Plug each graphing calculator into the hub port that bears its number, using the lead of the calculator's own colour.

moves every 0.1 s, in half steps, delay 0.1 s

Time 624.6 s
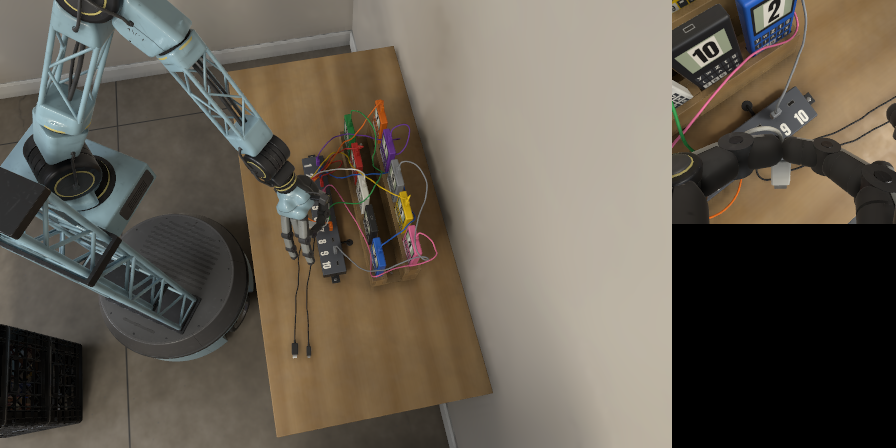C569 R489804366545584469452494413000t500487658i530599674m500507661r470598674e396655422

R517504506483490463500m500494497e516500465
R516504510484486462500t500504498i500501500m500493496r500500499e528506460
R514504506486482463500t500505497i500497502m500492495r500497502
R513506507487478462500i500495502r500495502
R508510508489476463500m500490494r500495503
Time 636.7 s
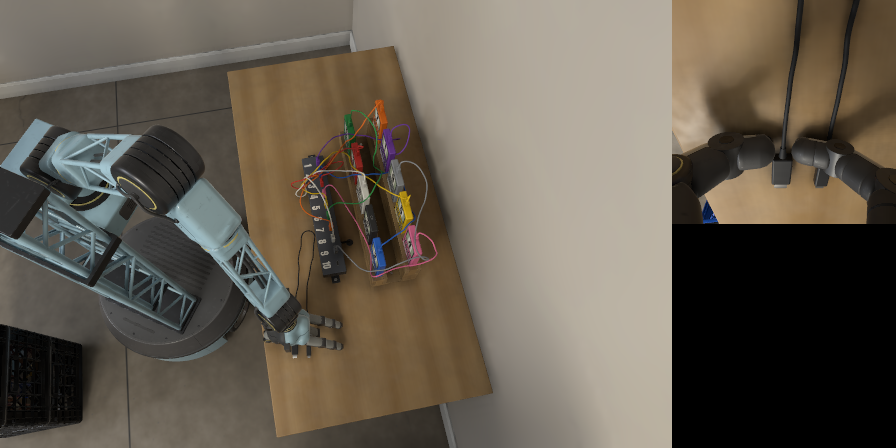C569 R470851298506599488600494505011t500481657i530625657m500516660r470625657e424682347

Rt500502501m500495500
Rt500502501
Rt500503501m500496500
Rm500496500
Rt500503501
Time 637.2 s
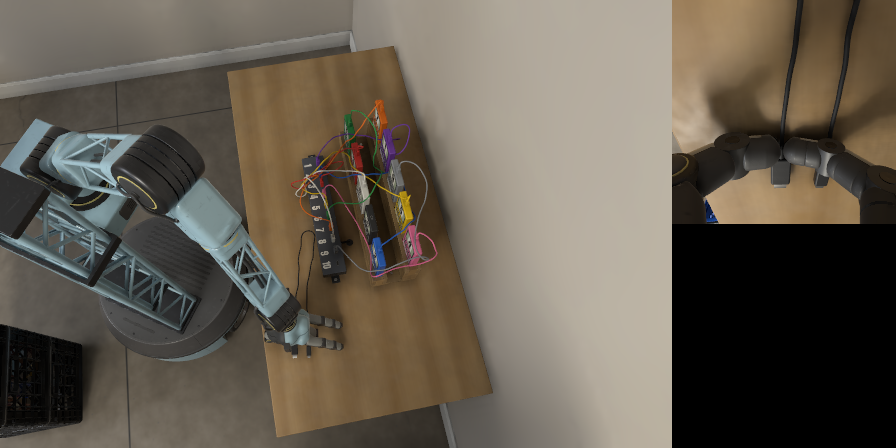C569 R470851298507599487600494505001t500485656i530625657m500509660r470625657e424682347

Rt500498501m500500501
Rt500501500i500498502m500496498r500498502
Ri500494505m500495498r500494505
R500504500t500502500i500493506r500493506
R501496501i500494505r500492506
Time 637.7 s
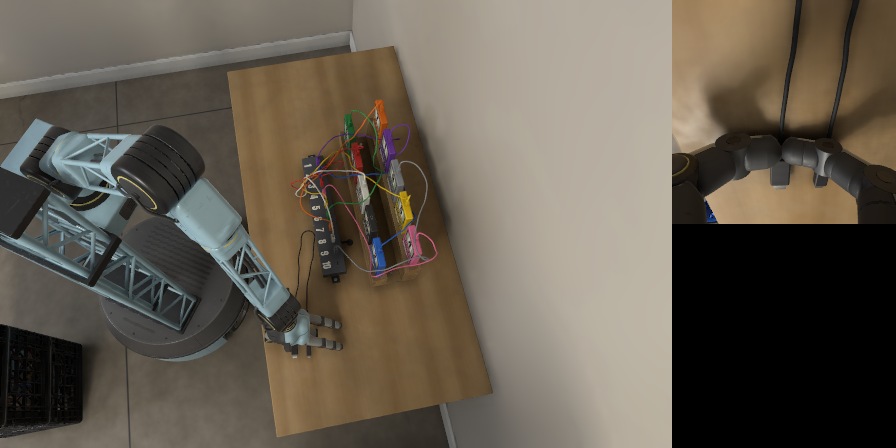C569 R470851298507599487600494505000t500486656i530621660m500507659r470621660e424682347

R500488500500500497500i500493505m500496498r500492506
R499480501500498492500t500504499i500493505m500495497r500492506
R497474500500498486500t500503499i500492506m500496498r500492505
R499472499501498484500t500502500i500492505m500497499r500492505
R499474499501498484500i500495503m500496498r500494504
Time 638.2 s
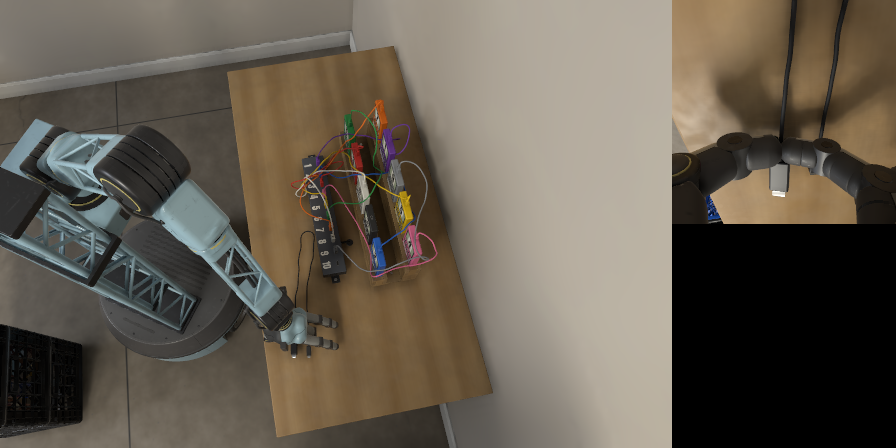C569 R470847298514598487599487506000t500487657i530611668m500507660r470609669e420678344

R500482500t500502499i500498501r500496502
R499492501501500496500i500498501r500498501
hold
Rr500501500
hold
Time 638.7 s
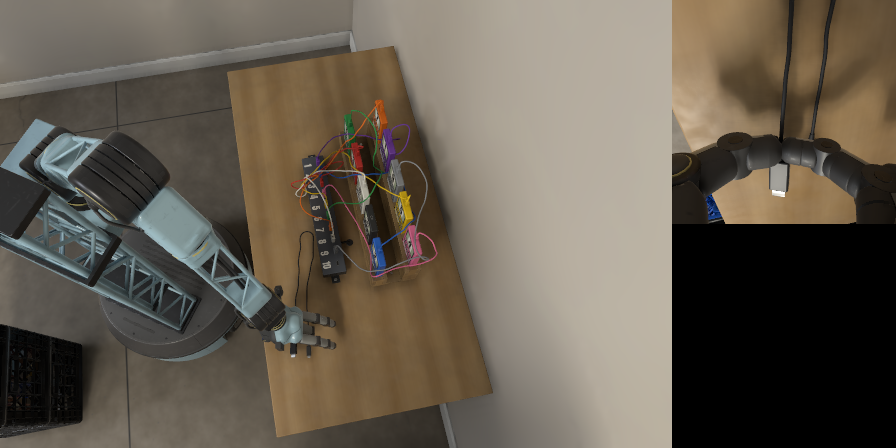C569 R470843298520597488598481507000t500487657i530605671m500507660r470604672e413675339

R501498501500502500500
R506478506500510500500
R511458511500522500500
R517444517499536501500e513472583
R521438518499548501500t500503499i500498501m500495498r500498501e513472595
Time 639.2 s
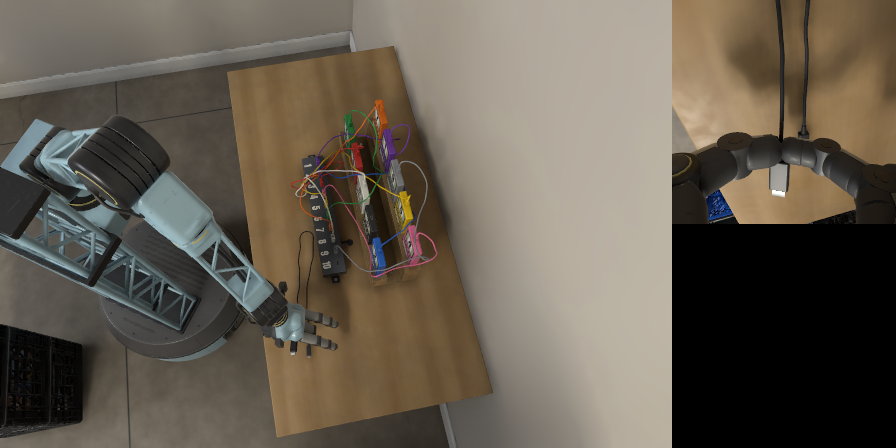C569 R471837299519597486598481495000t500487657i530605671m500507660r470605672e413672345

R521442521499552501500i500495503m500494497r500497501e514478591
R518450518499550501500t500504498i500494503m500493496r500496502e518488586
R516460516499550501500t500505497i500494503m500492495r500495503e523498585
R516464516500552500500t500506497i500495502m500491495r500494503e525504585
R517464517500556500500i500496502e528510585
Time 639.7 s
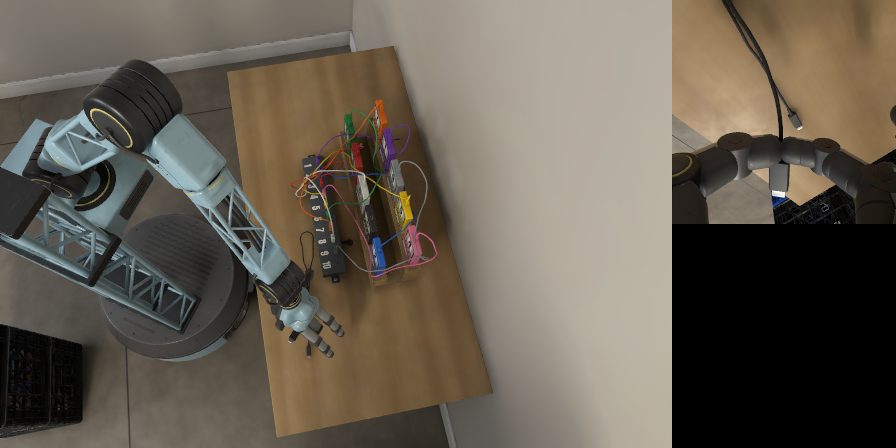C569 R476824304510597479585481450000t500487658i530598675m500506660r470600674e417667367

R517466517499560501500e528516582
R517468520499566501500i500498501r500498501
R518468521500570500500
R520468523503570494500
R517472523504570487500
